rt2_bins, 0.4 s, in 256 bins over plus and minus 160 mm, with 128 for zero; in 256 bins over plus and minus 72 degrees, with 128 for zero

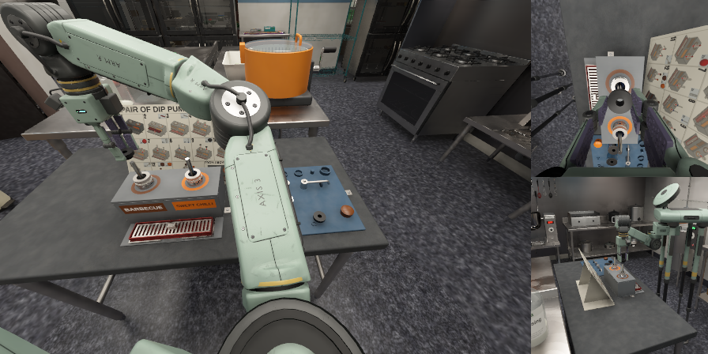R 505 501 1053, 0 0 -100, 92 39 0, 37. Base. Camera 235 25 1335, 69 22 -69, 30 -95 0

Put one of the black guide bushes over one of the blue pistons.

0 128 128 124 128 128 128 197 128 128 128
